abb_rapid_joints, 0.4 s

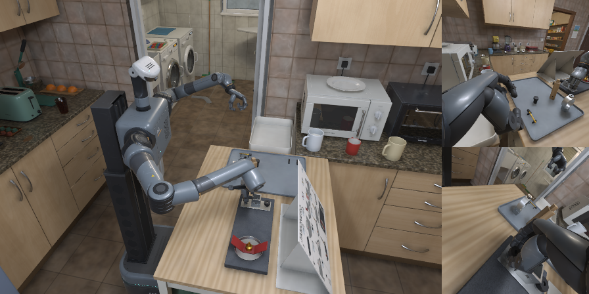R joints 55 69 -51 100 116 -73 -62, 540 -197 58, 0 -1 -100, -13 99 -1, 20, tips 16 29 123, 25 64 125, 6 66 124, -13 41 66. L joints -17 69 37 124 112 -65 20, 464 324 222, -1 -66 -75, -98 17 -13, 12, tips 17 -26 108, 26 -66 109, 6 -44 74, -13 -40 66. Torso joints 658. Base. Camera 551 -1178 1005, -10 82 -56, 99 12 0
T_ROB_R: MoveAbsJ [54.5,69.4,-51.0,100.1,115.9,-72.7,-61.6], vmax, fine, tool0;
T_ROB_R: g_MoveTo 19.9;
T_ROB_R: Set_thumb [15.8,28.8,123.5];
T_ROB_R: Set_index [25.1,64.3,124.9];
T_ROB_R: Set_middle [5.6,66.1,124.4];
T_ROB_R: Set_ring [-13.2,40.6,65.9];
T_ROB_L: MoveAbsJ [-17.2,69.4,37.5,123.9,111.6,-64.6,20.2], vmax, fine, tool0;
T_ROB_L: g_MoveTo 12.5;
T_ROB_L: Set_thumb [17.4,-26.1,108.1];
T_ROB_L: Set_index [25.7,-66.1,108.9];
T_ROB_L: Set_middle [5.6,-44.1,74.4];
T_ROB_L: Set_ring [-13.1,-40.4,66.3];
Set_torso [658.5];
Set_base [0.0,0.0,0.0];

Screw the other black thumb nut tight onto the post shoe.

T_ROB_R: MoveAbsJ [52.2,82.7,-57.4,119.3,95.2,-45.6,-12.9], vmax, fine, tool0;
T_ROB_R: g_MoveTo 23.8;
T_ROB_R: Set_thumb [17.7,25.7,124.3];
T_ROB_R: Set_index [25.1,66.6,124.8];
T_ROB_R: Set_middle [5.6,67.4,124.5];
T_ROB_L: MoveAbsJ [-17.0,69.7,37.6,123.9,111.7,-64.7,20.6], vmax, fine, tool0;
T_ROB_L: g_MoveTo 12.3;
T_ROB_L: Set_thumb [17.4,-26.2,108.1];
T_ROB_L: Set_index [25.3,-66.2,108.8];
T_ROB_L: Set_middle [5.6,-44.1,74.6];
T_ROB_L: Set_ring [-13.3,-40.0,65.8];
Set_torso [655.7];
Set_base [-0.1,0.0,0.0];
